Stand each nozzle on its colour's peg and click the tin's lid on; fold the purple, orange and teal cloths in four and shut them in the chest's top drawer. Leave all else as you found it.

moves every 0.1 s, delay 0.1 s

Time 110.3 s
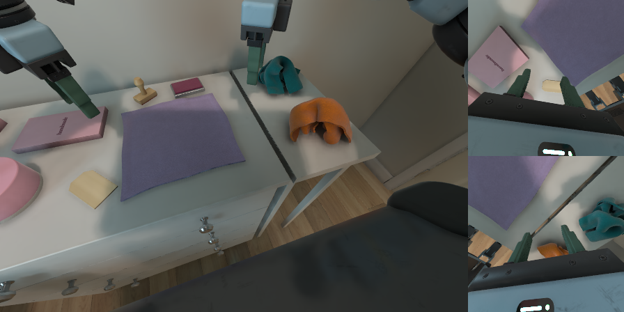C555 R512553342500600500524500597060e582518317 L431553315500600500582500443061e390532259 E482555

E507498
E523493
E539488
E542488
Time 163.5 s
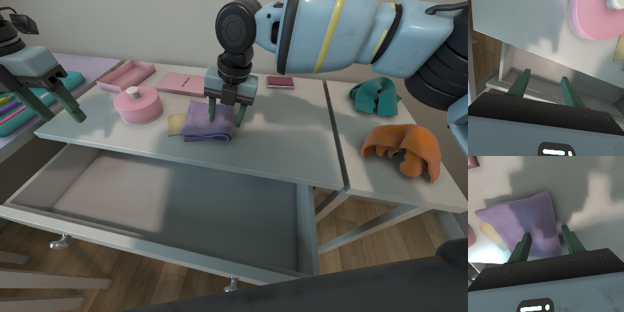C552 R494580341484599502598516490060e573524307 L411561322500600499600500494061e377528258 E492552

hold
R500500500
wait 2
R500501500
R500502500
R500503500
R499503500
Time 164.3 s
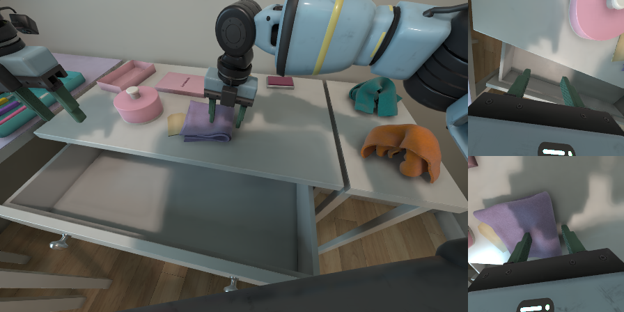C552 R494581341484599501598516490060e573524307 L411561322500600499600500494061e377528258 E492552

R499503500
R499503500501500500492
R499502501
R498501501500500500491
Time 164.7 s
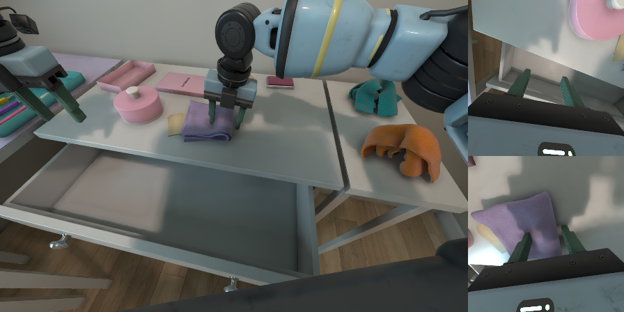C552 R494582341484599502598516490052e573525307 L411561322500600499600500494061e377528258 E492552

R497501500
R497501500500500500492
R497502500
R498502501500500500492
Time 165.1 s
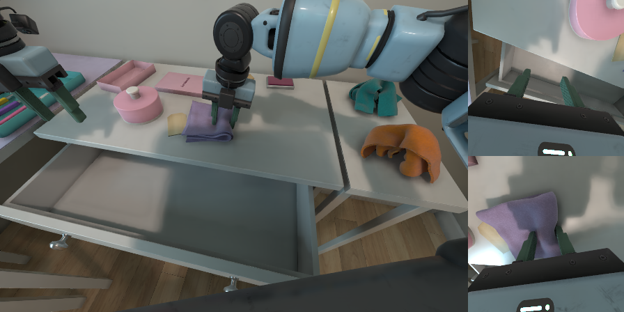C552 R492582341484599502598516490037e572525308 L411561322500600499600500494061e377528258 E492552

R497502501
R497502501500500499492
R497502500
R498502500500500499492
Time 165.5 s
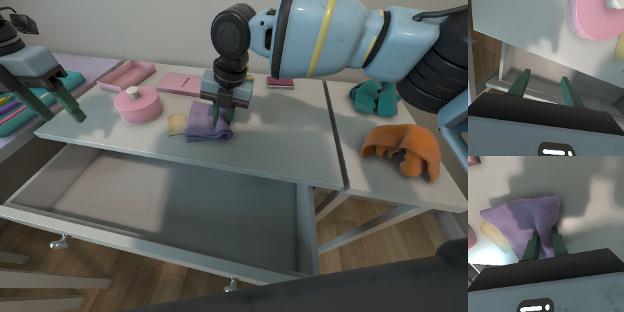C552 R491582342484599502598517490022e570525308 L411561322500600499600500494061e377528258 E492552

R497502500
R497503501499500500492
R497503501
R497502500500500500493
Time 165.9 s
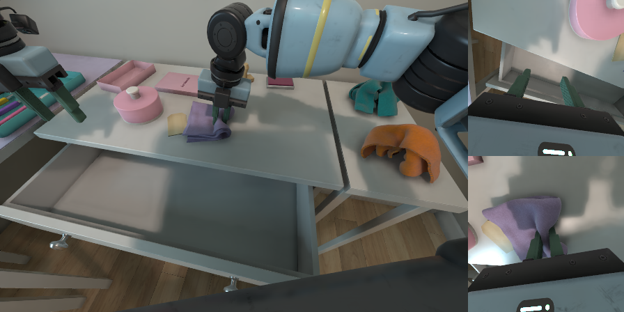C552 R490582342484599502598516490014e569525308 L411561322500600499600500494061e377528259 E492552

R497502500500500499493
R497503500500500499493
R498503500500500500493
R499503500500500500494
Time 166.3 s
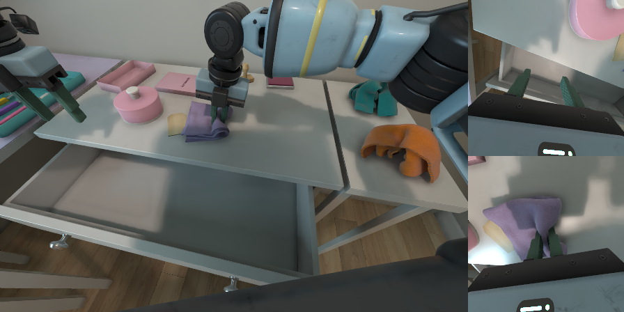C552 R489582342484599502598516490013e568525308 L411561322500600499600500494061e377528258 E492552

R500503500
hold
hold
Re500506501
Re499515503
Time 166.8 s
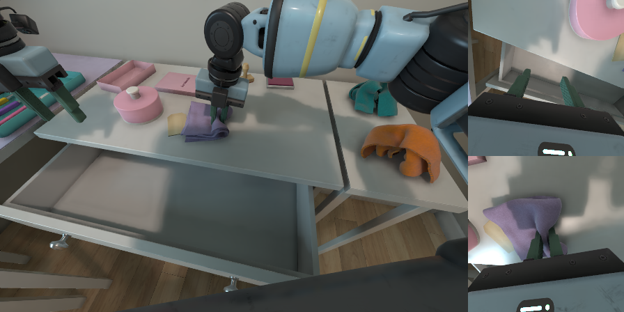C552 R489582342484599502598517490013e568526308 L411561322500600499600500494061e377528259 E492552

Re501523503
Re499523503
Re499523502
Re496524502
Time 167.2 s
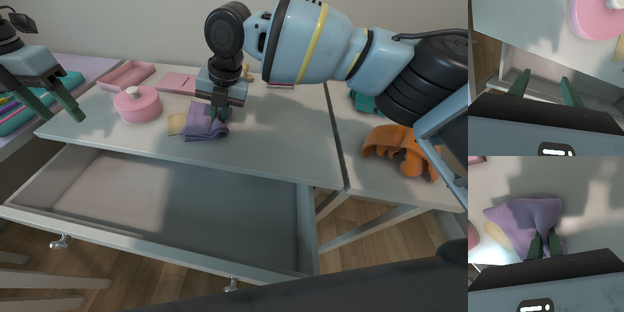C552 R489581342483599502598517490013e568535309 L411561322500600499600500494061e377528258 E492552

R501502500e497521501
R505497500e502507500
R508491500e505495500
R512482499500499499500
